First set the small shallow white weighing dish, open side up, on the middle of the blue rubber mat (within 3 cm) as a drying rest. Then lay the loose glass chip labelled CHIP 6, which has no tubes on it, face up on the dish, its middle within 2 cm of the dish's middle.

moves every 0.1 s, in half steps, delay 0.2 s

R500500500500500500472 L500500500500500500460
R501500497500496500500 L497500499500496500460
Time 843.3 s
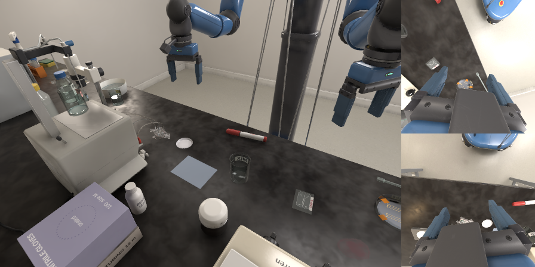C537 R483582436499600499593500463094e528546499 L588577353499600499596501528094e618543424

R501500491501488502500 L494500496501490502460
R503502486504480505500 L489502494500482504500
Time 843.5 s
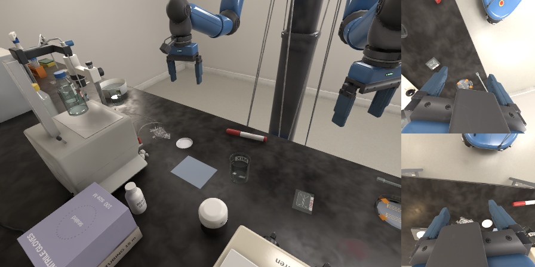C537 R483582436499600499593500463094e528546499 L588577353499600499596501529094e618543424

R507504480505474507500 L485504489500476506500
R509504475505468507500 L483506485500472506460
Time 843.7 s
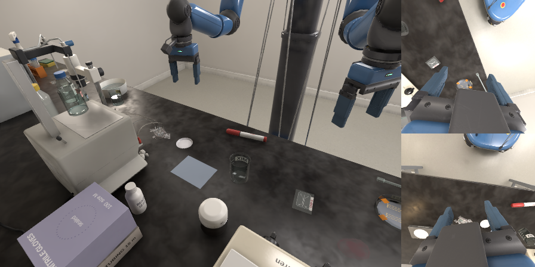C537 R483582435498600500595501469068e528546499 L588577353499600499594502533085e618543423

R511504474505464507500 L480506484501468508500
R514504477505462507500 L479508487501466508500
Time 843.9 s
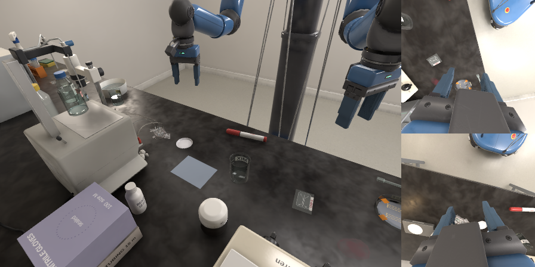C537 R484583433496600501598504479066e528545497 L586577351496600499590504542057e617543422

R517506478505464507500 L481508486500466506500
R519506477505464507500 L481506486500466506500
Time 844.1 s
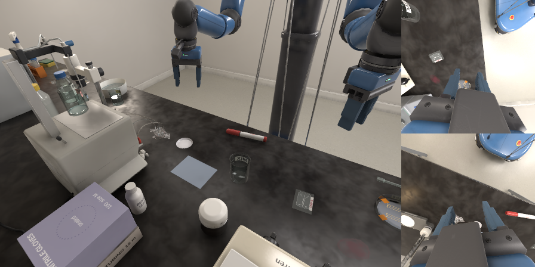C537 R485583430493600503600507493066e529545495 L583578350493600499584506554038e617542421

R519506477505464507500 L481508486499466509500
R516504476505464507500 L481510486499468509500
